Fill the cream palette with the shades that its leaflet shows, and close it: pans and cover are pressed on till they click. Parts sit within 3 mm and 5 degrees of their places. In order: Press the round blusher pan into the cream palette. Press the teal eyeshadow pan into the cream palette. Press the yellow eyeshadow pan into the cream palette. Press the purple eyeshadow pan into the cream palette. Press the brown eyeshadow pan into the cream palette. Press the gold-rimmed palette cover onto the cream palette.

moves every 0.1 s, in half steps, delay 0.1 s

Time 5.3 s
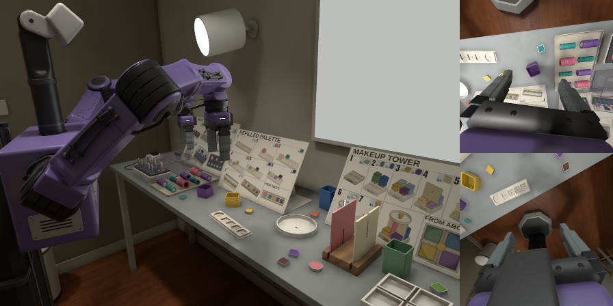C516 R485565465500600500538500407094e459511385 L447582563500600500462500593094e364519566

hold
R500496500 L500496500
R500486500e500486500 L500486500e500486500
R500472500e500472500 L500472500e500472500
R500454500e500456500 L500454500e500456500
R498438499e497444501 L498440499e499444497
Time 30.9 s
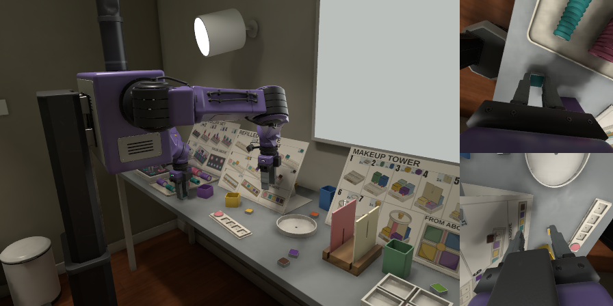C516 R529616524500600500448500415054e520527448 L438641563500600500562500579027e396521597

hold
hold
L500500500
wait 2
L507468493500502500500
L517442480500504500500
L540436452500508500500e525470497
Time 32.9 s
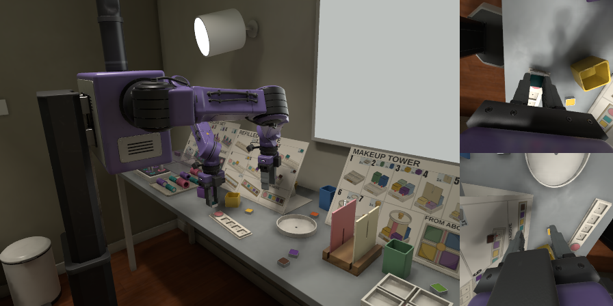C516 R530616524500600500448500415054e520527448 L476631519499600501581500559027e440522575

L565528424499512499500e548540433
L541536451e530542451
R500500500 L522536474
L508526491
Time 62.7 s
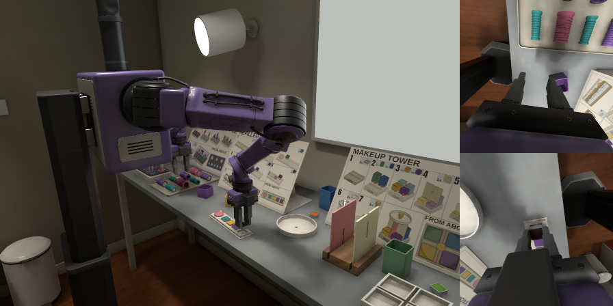C516 R502635484500600499416499446027e525532419 L438613568500600500584500554044e372514595

hold
hold
R500502500
hold
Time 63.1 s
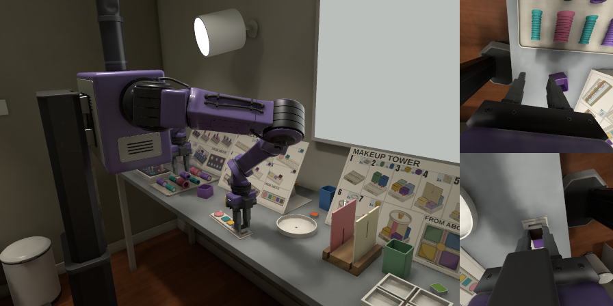C516 R501637484500600500416500446027e525533420 L438613568500600500584500554044e372514595

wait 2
R501504499
R501506499
R501510501500498500500
R500512500
R500514500
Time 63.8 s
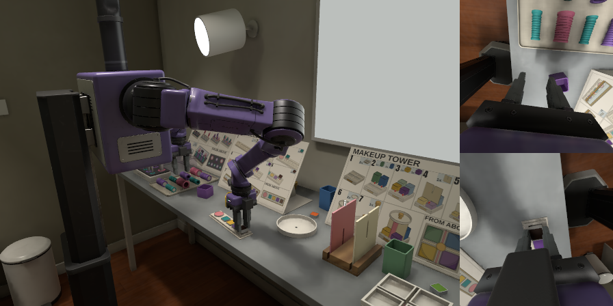C516 R502638484500600500416500446027e525534420 L438613568500600500584500554044e372514595

R500516500
R500518500
R500520500
R500522500e496520499
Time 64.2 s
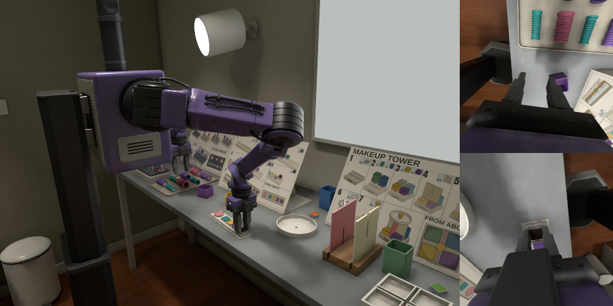C516 R501640484500600499416500445027e525535421 L438613568500600500584500554044e372514595

R500528500e496522499
hold
hold
hold
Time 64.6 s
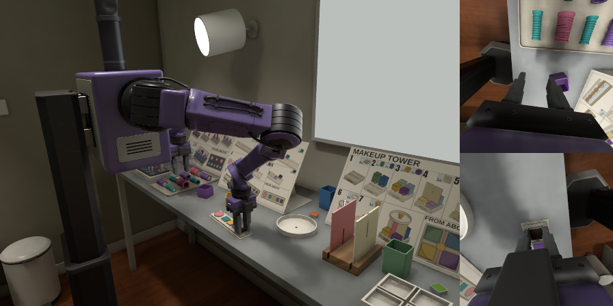C516 R501640484500600500416500445027e524536420 L437613567500600500584500554044e372514595

hold
R501514499
R501504499
R501498499
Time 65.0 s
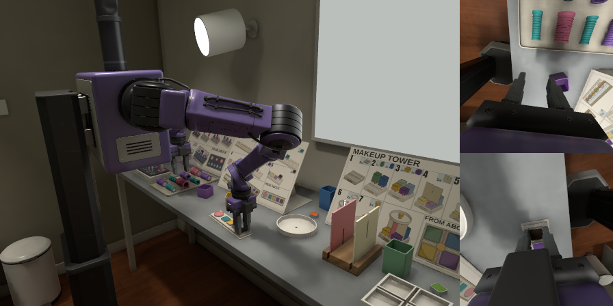C516 R501640484500600500416500445027e524536420 L437613568500600500584500554044e372514595

R501492499
R501490499
hold
hold
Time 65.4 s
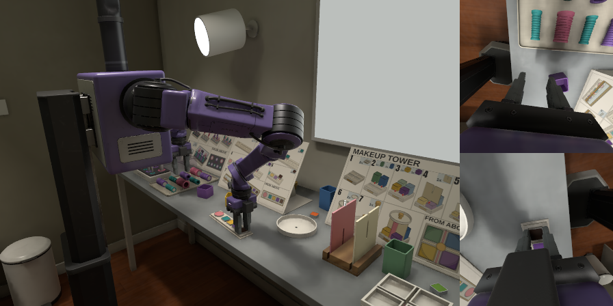C516 R502640484500600499416500445027e524536420 L438613568500600500584500554044e372515595

hold
hold
hold
hold
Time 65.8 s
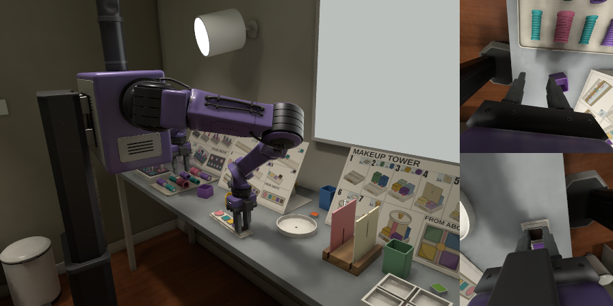C516 R502639484500600499416500445027e524535420 L438613568500600500584500554044e372514595

R500506500
R499510499
hold
R500506500501500501517
R500504500
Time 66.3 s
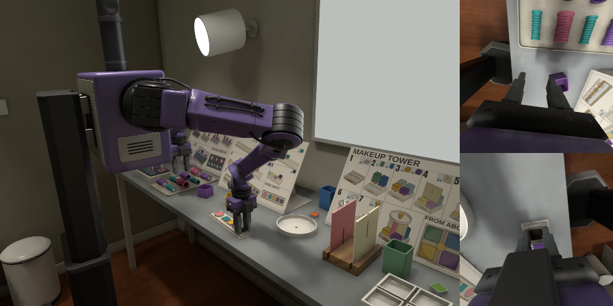C516 R502640484500600500416500445027e524536420 L438613568500600500584500554044e372514595

R500502500500500500500
hold
hold
hold
R501468499
